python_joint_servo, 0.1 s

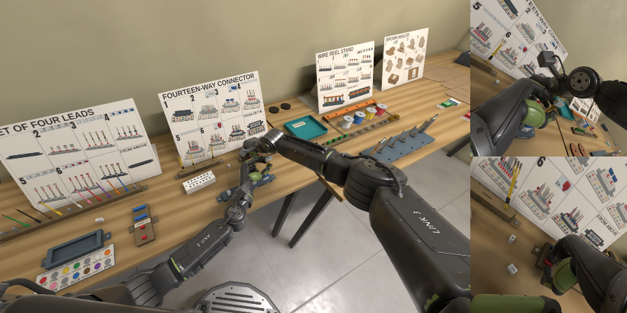R joints 68 9 -93 51 64 -36 20, 629 0 810, 0 0 -100, 85 53 0, 6, tips 17 31 107, 18 62 107, 6 44 74, -10 40 66, -22 39 59. L joints 9 4 -43 88 -76 -28 172, 529 -58 909, 62 -78 -4, -78 -62 -4, 12, tips 15 -33 124, 24 -60 125, 6 -60 125, -10 -41 66, -21 -39 59. Torso joints 460. Base. Head 6 49. Camera 101 8 1426, 66 7 -75, 10 -99 0
right.servo_j([1.194, 0.154, -1.620, 0.882, 1.119, -0.628, 0.348])
right.gripper.move(0.006)
right.move_thumb(0.017, 0.031, 0.107)
right.move_index(0.018, 0.062, 0.107)
right.move_middle(0.006, 0.044, 0.074)
right.move_ring(-0.010, 0.040, 0.066)
right.move_little(-0.022, 0.039, 0.059)
left.servo_j([0.162, 0.062, -0.744, 1.532, -1.328, -0.490, 2.994])
left.gripper.move(0.012)
left.move_thumb(0.015, -0.033, 0.124)
left.move_index(0.024, -0.060, 0.125)
left.move_middle(0.006, -0.060, 0.125)
left.move_ring(-0.010, -0.041, 0.066)
left.move_little(-0.021, -0.039, 0.059)
torso.move(0.460)
base.move(0.000, 0.000, 0.000)
head.move(0.104, 0.850)

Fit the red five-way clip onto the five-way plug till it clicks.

right.servo_j([1.193, 0.149, -1.620, 0.874, 1.125, -0.630, 0.340])
right.gripper.move(0.001)
right.move_thumb(0.017, 0.036, 0.107)
right.move_index(0.018, 0.058, 0.108)
right.move_ring(-0.010, 0.040, 0.067)
left.move_ring(-0.010, -0.041, 0.065)
